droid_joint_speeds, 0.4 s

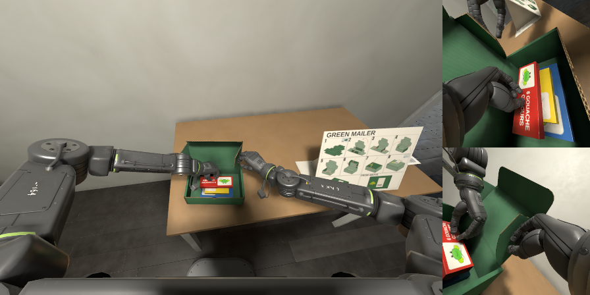R joints 46 57 -84 117 -34 -24 95, 488 -85 153, 48 40 -78, 61 50 62, 8, tips 13 29 105, 17 48 105, 3 50 106, -10 51 102, -23 52 92. L joints 77 36 -116 101 46 -21 33, 468 37 62, 4 -7 -100, -49 87 -8, 8, tips 13 -29 104, 18 -50 106, 3 -50 105, -11 -50 102, -23 -52 92. Torso joints 775. Base. Head 0 49. Camera 128 -1 663, 66 0 -75, 0 -100 0

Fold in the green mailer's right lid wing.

[-0.14, 0.15, 0.25, -0.13, -0.18, 0.33, 0.20, 0.88, 0.000, 0.000, 0.000, 0.001, 0.005, 0.001, 0.000, 0.000, 0.000, 0.000, 0.000, 0.000, 0.000, 0.000, 0.000, 0.00, 0.00, 0.00, 0.00, 0.00, 0.00, 0.00, 0.80, 0.000, 0.000, 0.000, 0.000, 0.000, 0.000, 0.000, 0.000, 0.000, 0.000, 0.000, 0.000, 0.000, 0.000, 0.000, 0.000, 0.000, 0.000, 0.000, 0.00, 0.00]
